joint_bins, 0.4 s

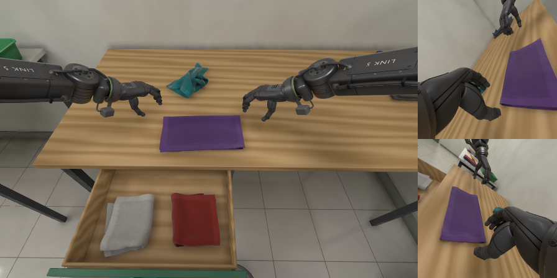R joints 118 41 -143 96 -7 22 106, 553 -141 905, 5 20 -98, 47 86 20, 50, tips 13 8 104, 18 70 105, 3 71 105, -10 71 102, -23 73 92. L joints 118 46 -145 97 -4 13 103, 578 184 905, 17 -20 -97, -60 75 -26, 50, tips 13 -8 104, 18 -71 106, 4 -71 105, -10 -71 102, -23 -73 92. Torso joints 660. Base. Head 0 52. Camera 129 0 1323, 61 0 -79, 0 -100 0

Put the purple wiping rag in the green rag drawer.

123 116 139 134 92 130 153 159 128 128 128 128 128 128 128 128 128 128 128 128 128 128 128 119 100 135 103 120 153 134 158 128 128 128 128 128 128 128 128 128 128 128 128 128 128 128 128 128 128 128 128 128
